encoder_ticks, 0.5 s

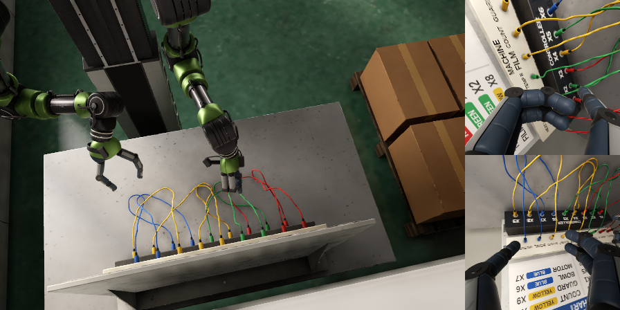R joints -68 -26 135 -55 -108 -37, 323 -32 1106, 65 29 -70, -28 95 13, 70, tips 0 -44 144, 12 43 146, -12 43 146. L joints 12 -25 132 -9 -89 -34, 429 278 1067, 78 -8 -61, -53 43 -73, 28, tips 0 67 146, 12 22 98, -12 22 98. Torso joints 807. Base. Camera 724 216 2153, -37 7 -93, 19 98 0
1271,1753,3583,1424,821,1627,70,0,-44,144,12,43,146,-12,43,146,2185,1766,3547,1947,1032,1656,28,0,67,146,12,22,98,-12,22,98,807,0,0,2048

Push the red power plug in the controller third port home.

1270,1754,3583,1424,821,1626,70,0,-44,145,12,43,146,-12,42,145,2211,1666,3503,2033,1268,1874,28,0,67,146,12,22,98,-12,22,98,807,0,0,2048
